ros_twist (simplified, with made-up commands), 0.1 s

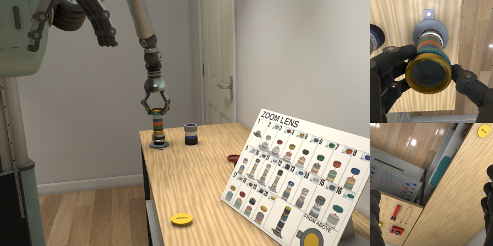R 515 45 1348, 0 0 -100, 0 100 0, 126, tips 0 -75 145, 23 74 147, 0 74 147, -23 74 147. L -129 677 1012, 0 0 -100, -62 -79 0, 49, tips 0 31 144, 23 -26 146, 0 -36 146, -23 -28 146. Base. Camera 1231 -270 1363, -75 61 -24, 64 77 -5

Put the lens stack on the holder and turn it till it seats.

right_twist: {linear: {x: 0.000, y: 0.000, z: 0.000}, angular: {x: 0.00, y: 0.00, z: 0.00}}
right_gripper: {position: 0.126}
right_thumb: {thumb_x: 0.000, thumb_y: 0.000, thumb_z: 0.000}
right_index: {index_x: 0.000, index_y: 0.000, index_z: 0.000}
right_middle: {middle_x: 0.000, middle_y: 0.000, middle_z: 0.000}
right_ring: {ring_x: 0.000, ring_y: 0.000, ring_z: 0.000}
left_twist: {linear: {x: 0.007, y: -0.009, z: 0.001}, angular: {x: 0.00, y: 0.00, z: 0.71}}
left_gripper: {position: 0.034}
left_thumb: {thumb_x: 0.000, thumb_y: 0.000, thumb_z: 0.000}
left_index: {index_x: 0.000, index_y: 0.000, index_z: 0.000}
left_middle: {middle_x: 0.000, middle_y: 0.000, middle_z: 0.000}
left_ring: {ring_x: 0.000, ring_y: 0.000, ring_z: 0.000}
cmd_vel: {linear: {x: 0.000, y: 0.000}, angular: {z: 0.00}}
